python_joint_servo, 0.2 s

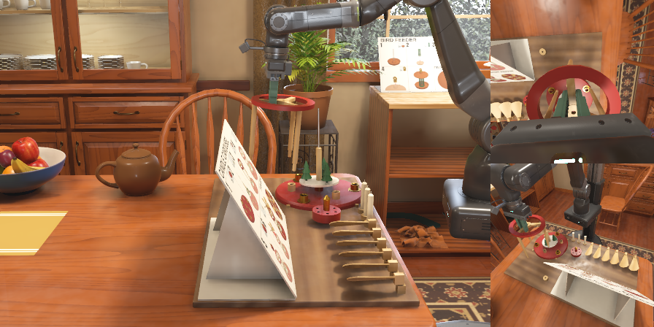R joints -10 38 57 0 81 -4, 660 41 1046, 7 1 -100, 24 -97 0, 13. Torso joints 399. Base. Camera 375 1691 1382, 21 -93 -29, -98 -21 -1
arm.servo_j([-0.176, 0.664, 0.996, 0.001, 1.412, -0.062])
arm.gripper.move(0.013)
torso.move(0.399)
base.move(0.000, 0.000, 0.000)

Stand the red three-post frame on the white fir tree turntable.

arm.servo_j([-0.195, 0.631, 1.041, 0.001, 1.468, -0.017])
arm.gripper.move(0.000)
